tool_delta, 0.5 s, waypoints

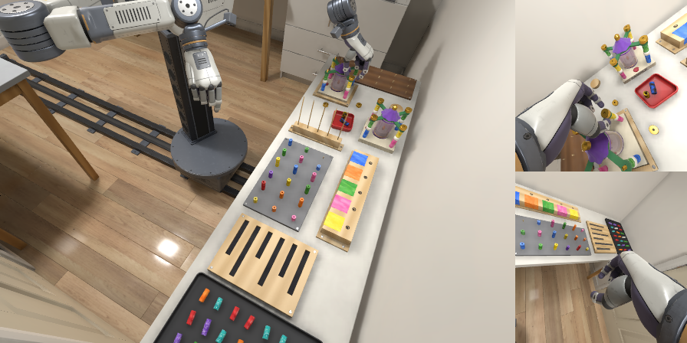R -101 507 589, 0 100 0, 38 0 -92, 17, tips 15 24 125, 15 69 126, 6 43 74, -10 40 66, -22 39 60. L 364 595 860, -1 100 -1, -90 -1 43, 14, tips 15 -26 124, 15 -68 125, 6 -44 74, -10 -40 66, -21 -39 59. Base. Camera 1517, 3 81 58, 100 -4 0

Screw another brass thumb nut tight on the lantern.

R500500500500500500501t500500500i500500500m500500500r500499499l500500499 L500499503501500374499t500500500i500500500m500500500r500500499l500500500 B499500500
